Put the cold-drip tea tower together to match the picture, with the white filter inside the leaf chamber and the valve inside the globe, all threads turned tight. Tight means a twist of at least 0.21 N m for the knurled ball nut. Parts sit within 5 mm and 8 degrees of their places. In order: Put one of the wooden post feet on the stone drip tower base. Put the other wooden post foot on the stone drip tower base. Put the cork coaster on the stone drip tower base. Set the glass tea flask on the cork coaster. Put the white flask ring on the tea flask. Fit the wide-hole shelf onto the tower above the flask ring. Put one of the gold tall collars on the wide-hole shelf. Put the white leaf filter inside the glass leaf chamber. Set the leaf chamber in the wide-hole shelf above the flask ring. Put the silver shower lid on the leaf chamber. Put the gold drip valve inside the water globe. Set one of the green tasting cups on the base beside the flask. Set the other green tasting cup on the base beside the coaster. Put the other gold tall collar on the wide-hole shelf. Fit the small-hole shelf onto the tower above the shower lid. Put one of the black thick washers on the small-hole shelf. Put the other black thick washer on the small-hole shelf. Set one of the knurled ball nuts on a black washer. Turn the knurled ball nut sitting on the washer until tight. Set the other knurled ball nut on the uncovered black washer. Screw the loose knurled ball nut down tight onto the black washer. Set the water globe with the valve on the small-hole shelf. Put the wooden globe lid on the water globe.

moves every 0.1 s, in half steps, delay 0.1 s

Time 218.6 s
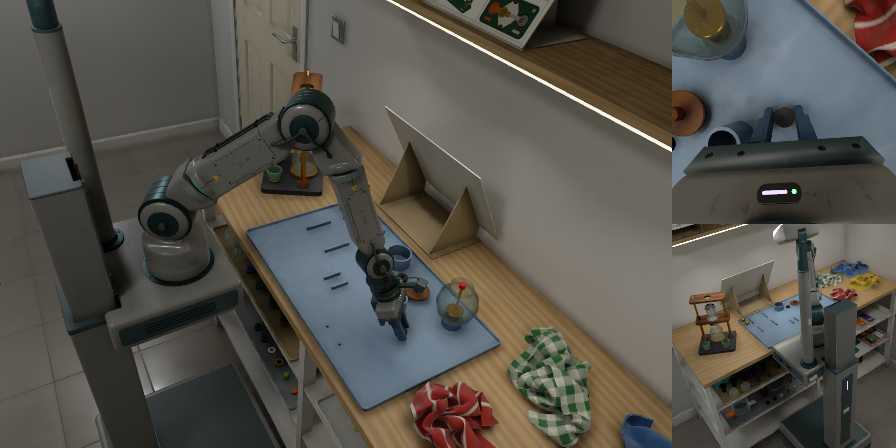C539 R559759462541591489475500403029e495628480

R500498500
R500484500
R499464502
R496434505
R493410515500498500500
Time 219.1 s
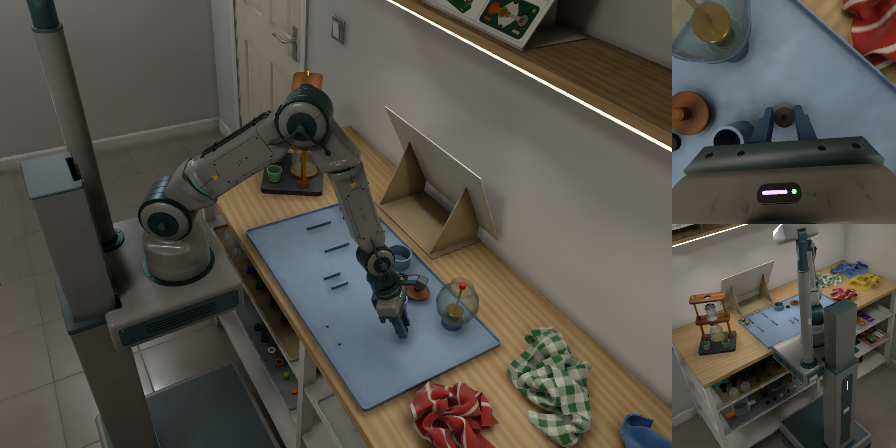C539 R559756462541591489475500403029e493626479

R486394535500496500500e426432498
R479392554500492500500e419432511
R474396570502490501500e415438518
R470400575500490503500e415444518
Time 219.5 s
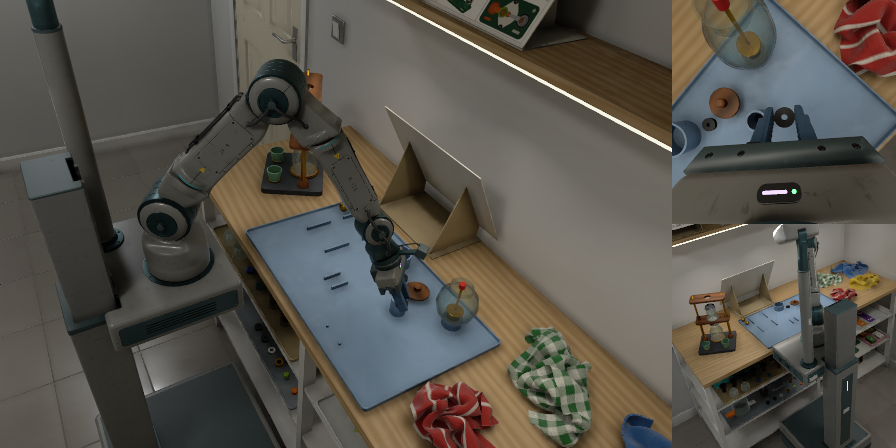C539 R557735468542590490478500402030e479612479

R468406581499490502500
R464412589500488500500
R463424598500488500500
R459432602500488500500
